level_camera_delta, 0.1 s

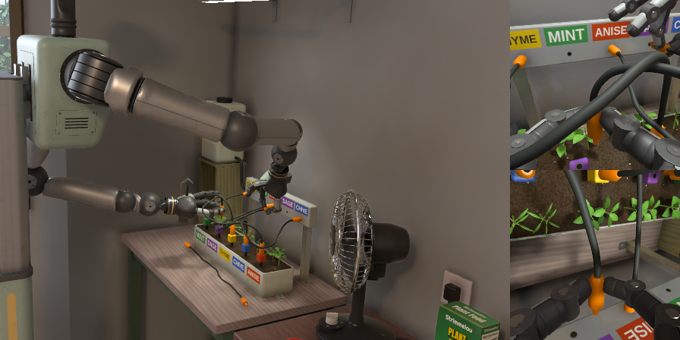R 66 534 1800, -16 87 47, -54 -48 70, 7, tips 0 -11 143, 23 78 145, 0 13 144, -23 87 141. L -89 564 1868, 95 10 29, 28 14 -95, 7, tips 0 12 144, 23 -78 145, 0 -12 144, -23 -77 146. Base. Camera 751, 1 22 97, 100 -5 0

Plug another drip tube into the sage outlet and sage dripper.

R518507497500500500493t500527484i500500500m500460473r500502499 L498516514500500501493t500472484i500500500m500540473r500500500 B500500500
